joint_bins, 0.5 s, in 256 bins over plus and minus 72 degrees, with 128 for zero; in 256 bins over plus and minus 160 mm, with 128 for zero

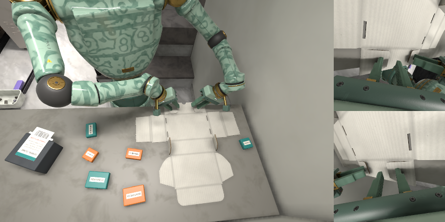R joints 86 2 -111 98 64 -48 142, 381 154 29, 16 55 -82, -21 -79 -57, 29. L joints 26 48 -22 99 122 -112 46, 410 263 31, -14 -55 -82, -23 -79 57, 30. Torso joints 320. Base. Camera 717 -68 685, -43 24 -87, 36 93 8

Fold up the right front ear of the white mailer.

139 127 133 133 142 121 129 70 136 137 125 138 139 126 139 69 128 128 128 128
